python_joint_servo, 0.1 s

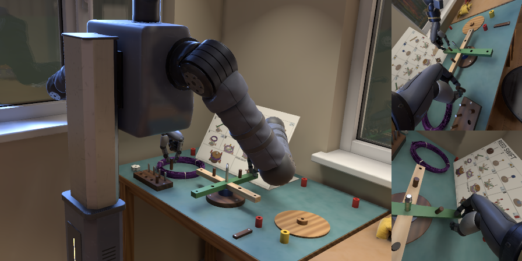R joints 34 15 -49 84 47 -62 -22, 523 13 84, 0 0 -100, 44 90 0, 9, tips 15 30 124, 15 64 126, 6 43 75, -10 40 66, -21 39 59. L joints -22 61 -23 141 26 -50 18, 291 194 124, 0 0 -100, -78 63 0, 1, tips 15 -35 124, 16 -57 126, 6 -45 63, -10 -42 56, -22 -41 51. Torso joints 777. Base. Camera -589 -953 658, 63 73 -28, 76 -64 4
right.servo_j([0.591, 0.262, -0.847, 1.469, 0.824, -1.090, -0.384])
right.gripper.move(0.009)
right.move_thumb(0.015, 0.030, 0.124)
right.move_index(0.015, 0.064, 0.126)
right.move_middle(0.006, 0.043, 0.075)
right.move_ring(-0.010, 0.040, 0.066)
right.move_little(-0.021, 0.039, 0.059)
left.servo_j([-0.376, 1.070, -0.405, 2.458, 0.460, -0.880, 0.322])
left.gripper.move(0.001)
left.move_thumb(0.015, -0.035, 0.124)
left.move_index(0.016, -0.057, 0.126)
left.move_middle(0.006, -0.045, 0.063)
left.move_ring(-0.010, -0.042, 0.056)
left.move_little(-0.022, -0.041, 0.051)
torso.move(0.777)
base.move(0.000, 0.000, 0.000)

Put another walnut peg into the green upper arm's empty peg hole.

right.servo_j([0.590, 0.262, -0.847, 1.468, 0.826, -1.090, -0.385])
right.move_thumb(0.015, 0.030, 0.125)
right.move_index(0.015, 0.064, 0.125)
left.servo_j([-0.161, 0.839, -0.563, 2.457, 0.403, -1.127, 0.284])
left.gripper.move(0.000)
left.move_thumb(0.016, -0.044, 0.121)
left.move_index(0.018, -0.047, 0.122)
left.move_ring(-0.011, -0.041, 0.057)
left.move_little(-0.021, -0.041, 0.052)
